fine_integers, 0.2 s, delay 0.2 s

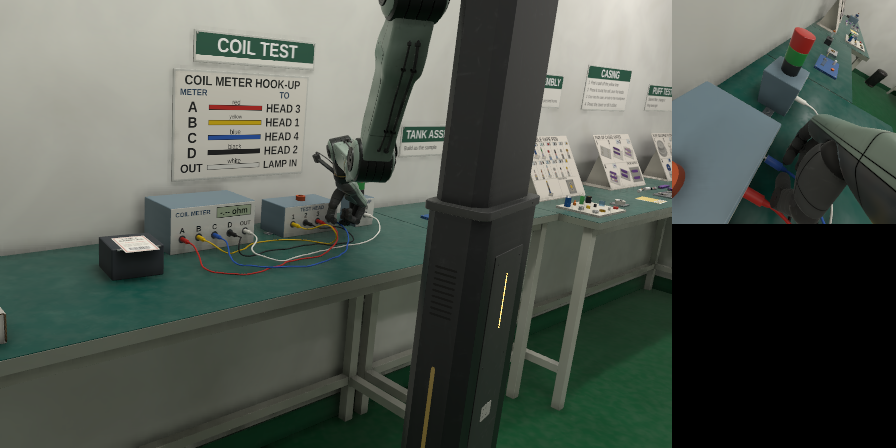R 527 -429 30, 20 23 -95, -19 -95 -26, 5, tips 22 39 129, 24 74 131, 8 52 88, -13 49 79. Base. Camera -566 1073 510, 57 -78 -25, -79 -60 8
52673,-42932,2973,-28635,3080,-2619,521,2198,3891,12886,2367,7416,13078,825,5227,8782,-1339,4871,7907,0,0,0

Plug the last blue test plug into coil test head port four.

52702,-42847,2829,-28638,3079,-2615,0,2199,4292,12888,2482,6788,13085,823,5235,8865,-1339,4895,7868,8,0,3
